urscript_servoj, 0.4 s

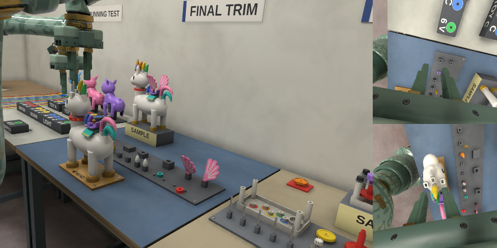R joints 112 6 -95 101 -107 102 -25, 373 40 264, -1 -2 -100, 100 -5 -1, 28. L joints 88 55 -83 102 120 -110 -11, 482 289 181, 0 0 -100, 100 -7 0, 25. Torso joints 339. Base. Camera -50 -652 355, 77 59 -25, 62 -78 8
servoj([1.9544, 0.1016, -1.6642, 1.7702, -1.8690, 1.7783, -0.4281]) # right
rq_move(189) # right
servoj([1.5329, 0.9572, -1.4537, 1.7851, 2.1012, -1.9194, -0.1957]) # left
rq_move(196) # left
set_torso([0.339])
set_base([0.000, 0.000, 0.0000])

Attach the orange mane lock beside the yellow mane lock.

servoj([1.9711, 0.0688, -1.6895, 1.6070, -1.8471, 1.7904, -0.5632]) # right
set_base([0.000, 0.000, 0.0002])
